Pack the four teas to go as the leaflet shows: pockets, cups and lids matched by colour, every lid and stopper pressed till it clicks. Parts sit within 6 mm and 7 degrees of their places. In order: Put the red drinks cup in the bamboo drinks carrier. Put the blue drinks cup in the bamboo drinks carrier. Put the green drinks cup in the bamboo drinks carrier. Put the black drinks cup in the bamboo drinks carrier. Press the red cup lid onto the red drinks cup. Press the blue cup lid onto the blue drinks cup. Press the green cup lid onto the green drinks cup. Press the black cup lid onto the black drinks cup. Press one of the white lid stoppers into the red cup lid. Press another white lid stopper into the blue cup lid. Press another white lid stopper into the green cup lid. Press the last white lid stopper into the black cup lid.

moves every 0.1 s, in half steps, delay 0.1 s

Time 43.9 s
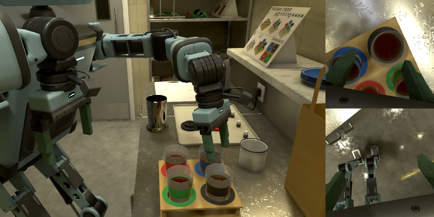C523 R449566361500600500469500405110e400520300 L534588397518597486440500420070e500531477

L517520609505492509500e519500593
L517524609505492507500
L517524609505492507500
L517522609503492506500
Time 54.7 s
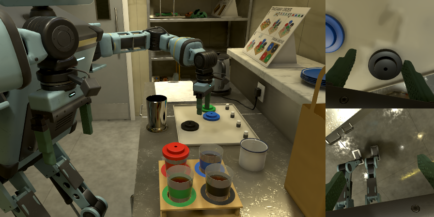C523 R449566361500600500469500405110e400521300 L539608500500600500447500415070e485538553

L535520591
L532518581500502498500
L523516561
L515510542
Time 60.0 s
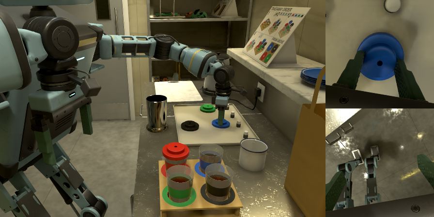C523 R449566361500600500469500405110e400520300 L558624501500600500468500405046e495545537

L495460489500500500496
L487450460
L475454428500502500500
L469458409500504500500
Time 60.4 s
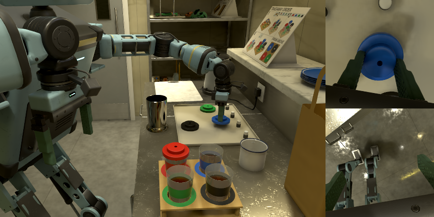C523 R449566361500600500469500405110e400520300 L556615493500600500468500405045e495541536

L468462403e514478469
L466464401500502502500e517476460
L464464401500504502500e518480454
L464462401e519482448
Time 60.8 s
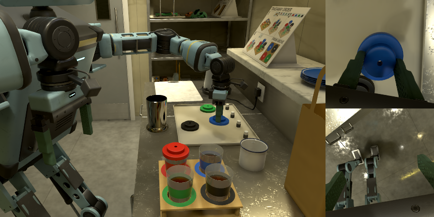C523 R449566361500600500469500405110e400521300 L550607474500600500466500406045e499537528

L466464401500504500500e517482444
L466464401e515484441
L466464401498504500500e514484437
L466464401e513484431
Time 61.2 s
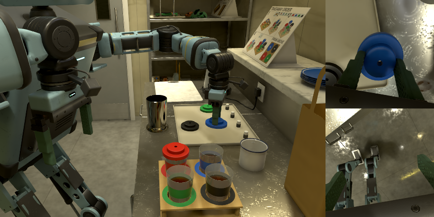C523 R449566361500600500469500405110e400520300 L541599450500600500463500407045e502533515

L466462403500504500500e509482427
L467466407e505484428
L471468412500502500500e500484432
L478476433500502500500e499488445
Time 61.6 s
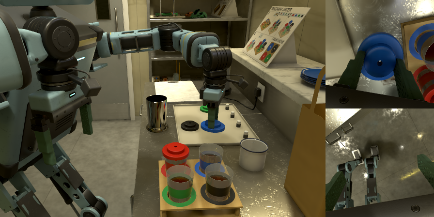C523 R449566361500600500469500405110e400521300 L535592432500600500462500408045e503530500

L485484456
L492494481
L499496496
L500500500
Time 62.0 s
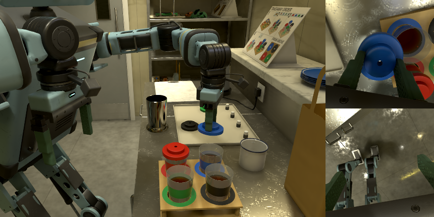C523 R449566361500600500469500405110e400521300 L533589424500600500461500408045e503529495

hold
L500500496
L498502482
L495504463
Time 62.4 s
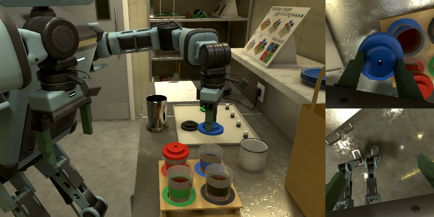C523 R449566361500600500469500405110e400521300 L532589422500600500461500408045e503529493

L493508447
L492512438
L494520449
L496528467
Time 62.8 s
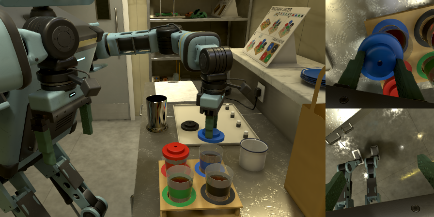C523 R449566360500600500469500405110e400521300 L531591412500600500461500408045e502531481

L498534486e498516484
L501534494e499514492
L502528498e498508498
L500522500e500508500
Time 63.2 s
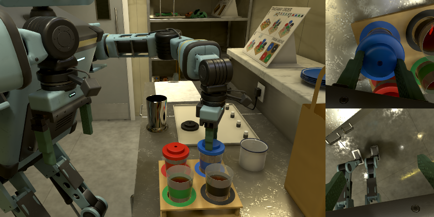C523 R449566361500600500469500405110e400520300 L531598409500600500461500408048e501534479

L498522500
L498524500
L500520500500502502490
hold
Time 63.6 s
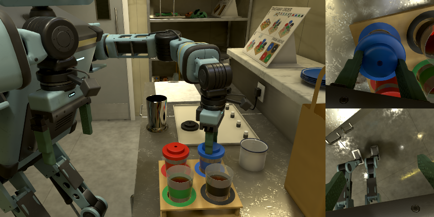C523 R449566361500600500469500405110e400521300 L531599409500600500461500408050e501535479

hold
hold
hold
hold
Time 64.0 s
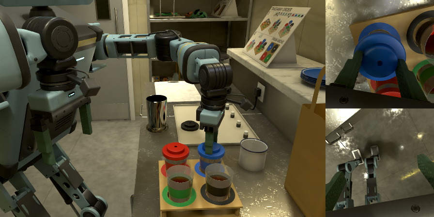C523 R449566361500600500469500405110e400521300 L531599409500600500461500408050e501535479

L498510500500500500510
L498502502500500500511
L500498502
L500494502
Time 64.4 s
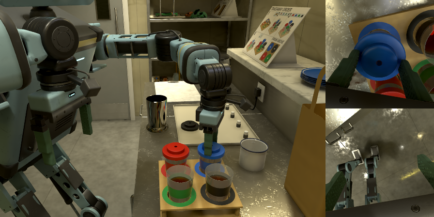C523 R449566360500600500469500405110e400521300 L531599409500600500461500408062e501535479

L500478502
L501460506500500500508
L504452531
L506458561500498500500
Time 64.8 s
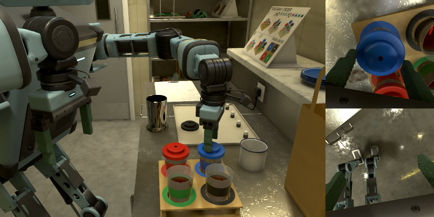C523 R449566360500600500469500405110e400521300 L531593410500600500461500408069e502531483

L509480586498496500500e509478592
L510506600498496498500
L511520606500496498500
L511524606500496498500
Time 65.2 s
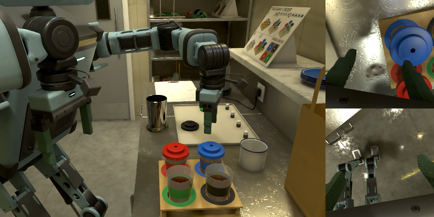C523 R449566361500600500469500405110e400521300 L533591432502600499463500407069e503529503

L513522604500496498500
L511520604500496498500e482502593
L511520604498496498500
L511520602498496498500
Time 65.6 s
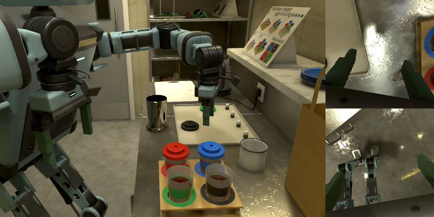C523 R449566361500600500469500405110e400520300 L535595454505600498466500406069e500531524

L511522606500496500500
L513520604500496498500
L513520604500496498500e463510574
L511522604500496498500e459506569
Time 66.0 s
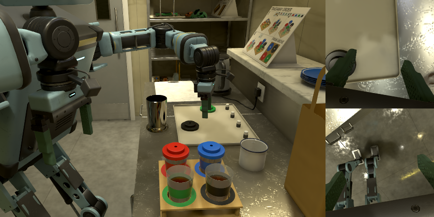C523 R449566361500600500469500405110e400521300 L538600477506600498469500405069e493534541

L511520604500496498500e455508567
L513520604498496498500e454510563
L511522604500496498500e452510559
L511520604500496496500e453510553
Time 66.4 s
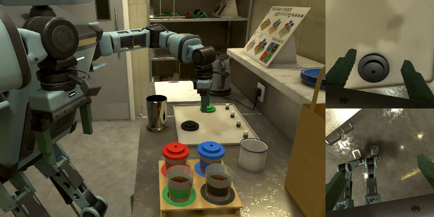C523 R449566361500600500469500405110e400521300 L540604497507600497471500404069e483536555

L513520604500496496500e456510545
L513522606500496498500e459510539
L513520604498496498500e459508535
L511520602498496498500
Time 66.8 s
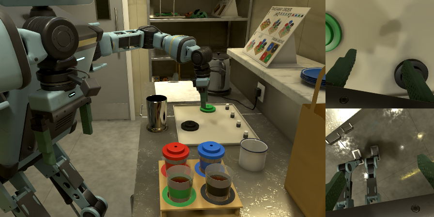C523 R449566361500600500469500405110e400520300 L543609523510599497474500403069e474538564

L510518598500496498500
L509516590500496498500
L508512567
L506510545500498498500
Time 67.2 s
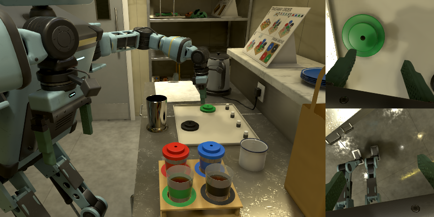C523 R449566361500600500469500405110e400520300 L544612541511599497477499403069e468540568

L503506523
hold
hold
hold
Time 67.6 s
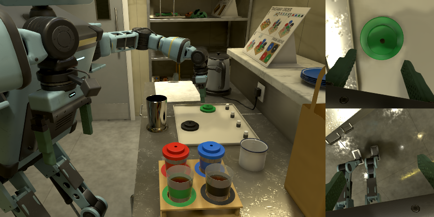C523 R449566361500600500469500405110e400520300 L545613544511599497477500403069e467540568

L512510498
L523522495
L527534493
L523538495
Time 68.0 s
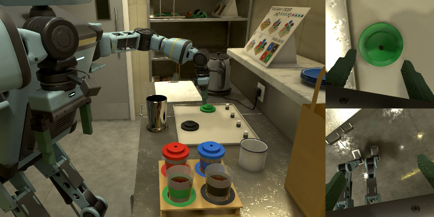C523 R449566361500600500469500405110e400520300 L549617544511599497477499403069e472541565

L515534496
L504528499
L500516500
hold
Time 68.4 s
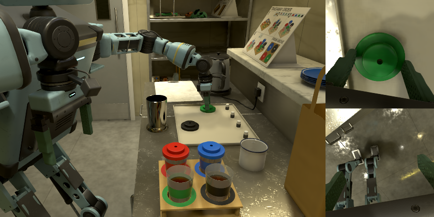C523 R449566361500600500469500405110e400520300 L550623543511599497477500403069e474543563

hold
L500500500500500498473
hold
hold
hold
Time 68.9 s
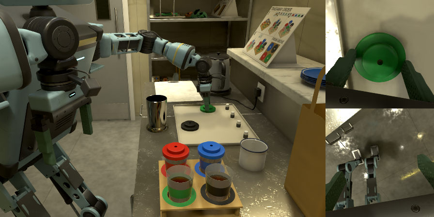C523 R449566361500600500469500405110e400520300 L550623543512599497477500403069e474543563

hold
hold
hold
hold
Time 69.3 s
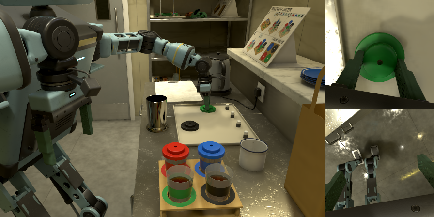C523 R449566361500600500469500405110e400520300 L550623543512599497477500403046e474543563

hold
hold
L500480496e502486500
L498460488e495482505
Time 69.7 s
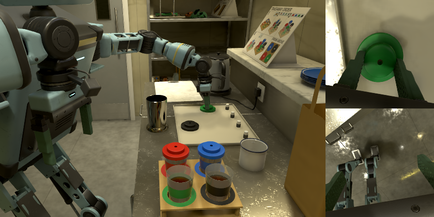C523 R449566361500600500469500405110e400520300 L550622543512599497477500403045e474542564

L487456456500502500500
L475464424500506502500
L474468404500508500500
L472474398500508500500
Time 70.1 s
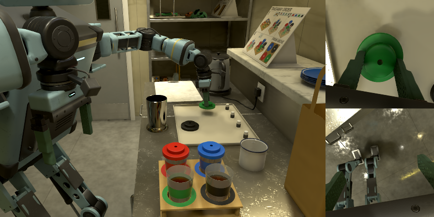C523 R449566361500600500469500405110e400521300 L546614529512599497474500403045e473540564

L469476395500508502500e523488481
L469476395500508502500e527486475
L469476393500506500500e532488470
L469478395500506500500e534492466
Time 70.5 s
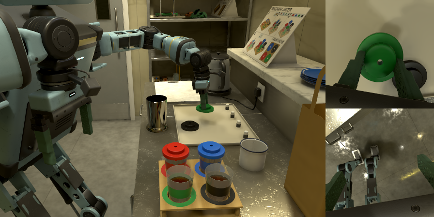C523 R449566361500600500469500405110e400520300 L539608503512599497468501405045e479537559

L468478397500508502500e535490464
L470476398498508502500e538488456
L471476396500508500500e541486449
L471476396500508500500
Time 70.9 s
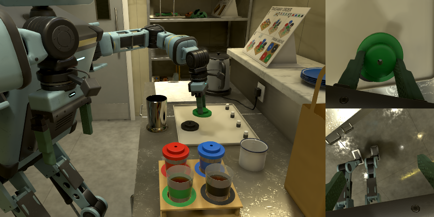C523 R449566361500600500469500405110e400520300 L533603481512599496463501407045e487535550

L469478395500506502500
L469476395498506502500
L471476396498508500500e537484428
L470476398500508500500e534478424
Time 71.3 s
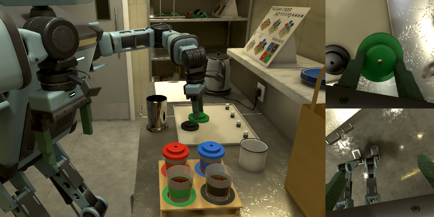C523 R449566361500600500469500405110e400521300 L527598461511599495459500409045e496532535

L468476397500508500500
L469476395500508500500
L471478396500508500500
L471476396500506500500e518486407
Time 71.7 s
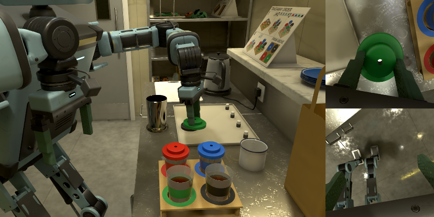C523 R449566361500600500469500405110e400520300 L520592436511599495453500412045e502529516

L470476398498506500500e511484409
L470476398498508500500e504482402
L471474396500508500500
L470478398500508500500
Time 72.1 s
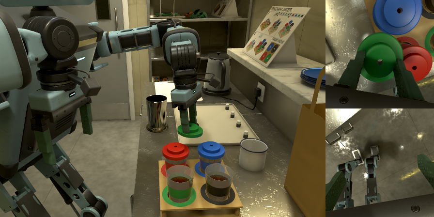C523 R449566361500600500469500405110e400520301 L514587413510599494448500414045e503526495

L470486402500508500500
L475486410498506500500
L483506441498504500500
L491522473
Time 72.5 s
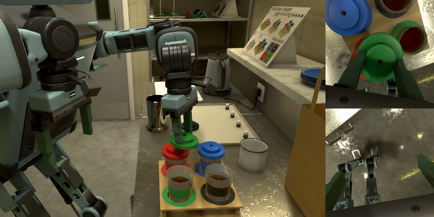C523 R449566360500600500469500405110e400520300 L509587397510599493445500416045e500527478

L499520492
Le499494496
hold
hold
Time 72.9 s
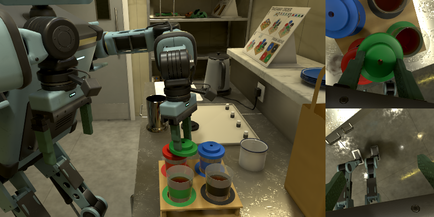C523 R449566361500600500469500405110e400520301 L509588397510599493445499416045e500527477

L496502483
L495504463
L489508442
L488514434
